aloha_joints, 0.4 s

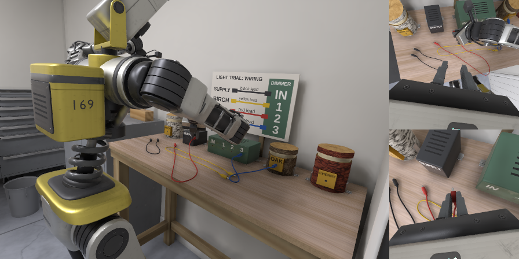R joints 64 7 -73 84 -139 72 40, 532 89 81, 49 31 -82, 54 -84 0, 11. L joints 132 64 -98 138 -79 77 51, 348 167 295, 46 -21 -86, -42 -91 0, 32. Torso joints 434. Base. Camera -266 -571 352, 75 62 -22, 65 -76 7
[2.298, 1.120, -1.714, 2.414, -1.384, 1.339, 0.892, 0.29, 1.120, 0.124, -1.276, 1.466, -2.430, 1.250, 0.700, 0.10, 0.434, 0.000, 0.000, 0.000]

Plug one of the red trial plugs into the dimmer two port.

[2.298, 1.119, -1.714, 2.414, -1.384, 1.340, 0.893, 0.29, 1.025, 0.372, -1.211, 1.784, -2.567, 1.481, 1.023, 0.00, 0.434, 0.000, 0.000, 0.000]
